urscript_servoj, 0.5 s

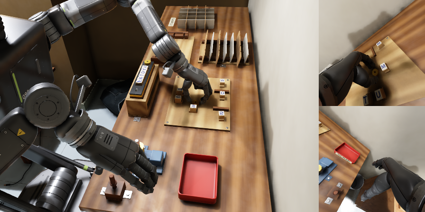R joints 103 66 -69 114 74 -87 46, 504 -296 992, 0 0 -100, 100 0 0, 96, tips 15 -12 123, 21 106 124, 4 106 125, -13 107 122, -28 104 102. L joints 119 33 -124 95 66 -52 77, 614 160 831, 0 0 -100, -100 -4 0, 33, tips 15 -23 124, 24 -70 126, 6 -70 125, -10 -40 66, -21 -38 59. Torso joints 184. Base. Camera 668 -618 1480, -18 73 -66, 98 19 -6
servoj([1.7989, 1.1496, -1.1956, 1.9928, 1.2973, -1.5193, 0.8063]) # right
rq_move(0) # right
set_thumb([0.015, -0.012, 0.123]) # right
set_index([0.021, 0.106, 0.124]) # right
set_middle([0.004, 0.106, 0.125]) # right
set_ring([-0.013, 0.107, 0.122]) # right
set_little([-0.028, 0.104, 0.102]) # right
servoj([2.0774, 0.5767, -2.1559, 1.6598, 1.1578, -0.8991, 1.3436]) # left
rq_move(169) # left
set_thumb([0.015, -0.023, 0.124]) # left
set_index([0.024, -0.070, 0.126]) # left
set_middle([0.006, -0.070, 0.125]) # left
set_ring([-0.010, -0.040, 0.066]) # left
set_little([-0.021, -0.038, 0.059]) # left
set_torso([0.184])
set_base([0.000, 0.000, 0.0000])

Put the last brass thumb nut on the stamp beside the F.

servoj([1.7988, 1.1491, -1.1958, 1.9920, 1.2972, -1.5192, 0.8060]) # right
servoj([2.0572, 0.5739, -2.1579, 1.6547, 1.1355, -0.8913, 1.3583]) # left
rq_move(242) # left
set_thumb([0.015, -0.031, 0.124]) # left
set_index([0.024, -0.060, 0.125]) # left
set_middle([0.006, -0.060, 0.125]) # left
set_base([0.000, 0.000, -0.0001])
